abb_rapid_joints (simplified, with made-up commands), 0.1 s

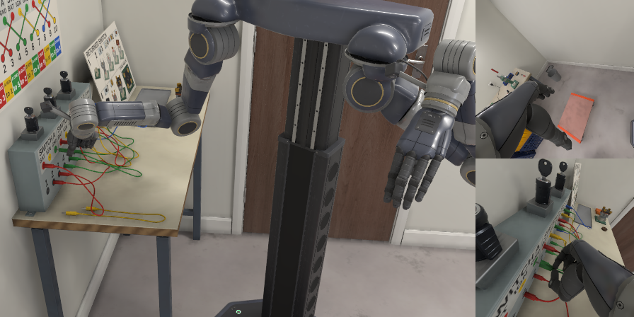R joints -83 -29 108 92 -15 -103 123, 274 -586 123, 21 -32 -93, -84 -55 0, 0, tips 16 37 107, 19 53 108, 6 45 63, -11 43 56, -22 42 51. L joints -75 -67 145 130 94 -111 14, 265 367 406, 0 0 -100, -100 0 0, 96, tips 15 12 123, 21 -106 124, 4 -106 125, -13 -107 122, -28 -104 102. Torso joints 701. Base. Camera 1074 550 885, -72 -48 -50, -58 81 5
T_ROB_R: MoveAbsJ [-83.1,-29.1,108.2,92.2,-15.2,-103.4,123.1], v10, fine, tool0;
T_ROB_R: g_MoveTo 0.0;
T_ROB_R: Set_thumb [16.2,37.4,106.6];
T_ROB_R: Set_index [18.8,52.7,108.5];
T_ROB_R: Set_middle [6.4,44.8,62.6];
T_ROB_R: Set_ring [-10.5,43.1,55.8];
T_ROB_R: Set_little [-22.0,41.9,50.9];
T_ROB_L: MoveAbsJ [-75.4,-66.5,145.3,130.0,94.3,-111.2,13.6], v10, fine, tool0;
T_ROB_L: g_MoveTo 96.0;
T_ROB_L: Set_thumb [15.0,12.0,123.1];
T_ROB_L: Set_index [21.1,-105.7,124.2];
T_ROB_L: Set_middle [4.0,-106.2,125.3];
T_ROB_L: Set_ring [-12.6,-106.9,121.5];
T_ROB_L: Set_little [-28.2,-104.4,102.2];
Set_torso [700.9];
Set_base [0.0,0.0,0.0];

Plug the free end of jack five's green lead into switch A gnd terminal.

T_ROB_R: MoveAbsJ [-83.9,-29.7,108.7,92.4,-14.9,-104.0,123.1], v50, fine, tool0;
T_ROB_R: g_MoveTo 0.6;
T_ROB_R: Set_thumb [19.2,49.4,100.6];
T_ROB_R: Set_index [21.8,41.7,101.5];
T_ROB_R: Set_middle [6.3,44.9,62.6];
T_ROB_R: Set_ring [-10.8,43.4,55.5];
T_ROB_R: Set_little [-21.2,41.0,51.6];
T_ROB_L: MoveAbsJ [-75.5,-66.6,145.2,130.1,94.3,-111.1,13.7], v10, fine, tool0;
Set_base [0.1,-0.1,0.0];
